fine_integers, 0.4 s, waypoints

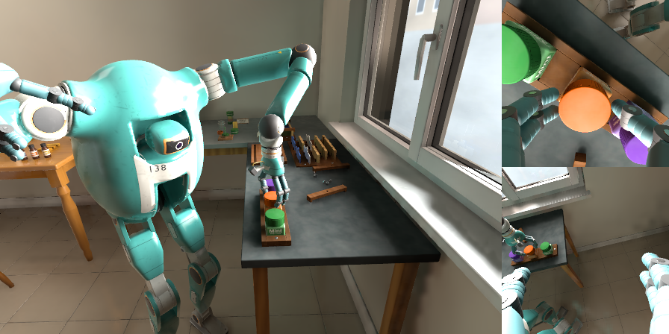R 319 -265 427, 57 52 -64, 59 -80 -13, 126, tips 0 -75 146, 12 74 147, -12 74 147. L 336 229 74, 0 0 -100, -97 23 0, 61, tips 0 39 145, 12 -38 147, -12 -38 147. Base. Camera 828 -333 523, -66 63 -41, 71 70 -5
31866,-26473,42724,-24459,-7237,-10772,12610,0,-7489,14558,1151,7363,14674,-1151,7363,14674,33618,22877,7398,-19476,24648,-59,6061,0,3946,14536,1152,-3832,14660,-1151,-3818,14652,0,0,0

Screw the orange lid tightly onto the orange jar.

31868,-26471,42724,-24461,-7238,-10772,12610,0,-7487,14559,1151,7361,14675,-1152,7361,14675,33646,22948,7439,-8855,30160,-67,6168,0,4002,14537,1152,-3888,14663,-1151,-3878,14654,1,3,0
